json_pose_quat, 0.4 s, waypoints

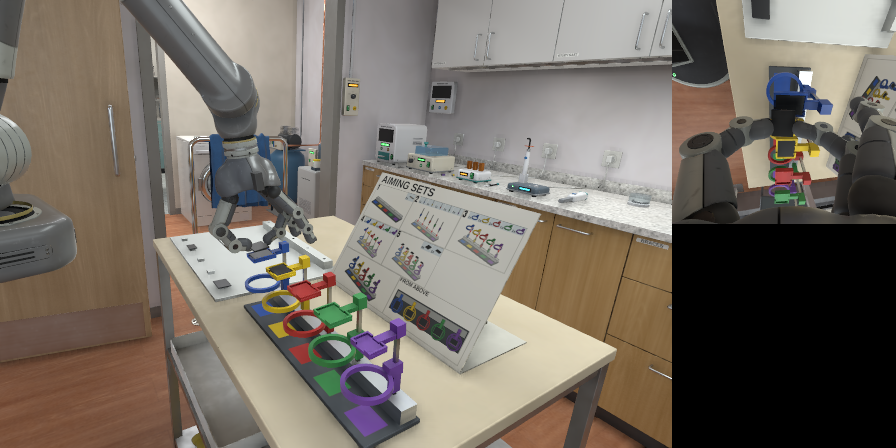R 419 -242 158, 14 -8 -99, 95 -26 15, 23, tips 0 -25 158, 30 95 176, 0 21 160, -30 98 175. Base. Camera -36 -833 431, 72 63 -29, 67 -74 5
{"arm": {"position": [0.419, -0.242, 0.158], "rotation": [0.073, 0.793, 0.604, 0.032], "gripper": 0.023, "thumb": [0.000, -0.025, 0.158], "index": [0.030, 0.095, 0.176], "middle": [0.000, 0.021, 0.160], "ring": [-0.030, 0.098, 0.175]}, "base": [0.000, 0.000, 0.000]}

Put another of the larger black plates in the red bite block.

{"arm": {"position": [0.403, -0.343, 0.156], "rotation": [0.108, 0.791, 0.600, 0.042], "gripper": 0.008, "thumb": [0.000, -0.020, 0.156], "middle": [0.000, 0.013, 0.157], "ring": [-0.030, 0.095, 0.176]}}
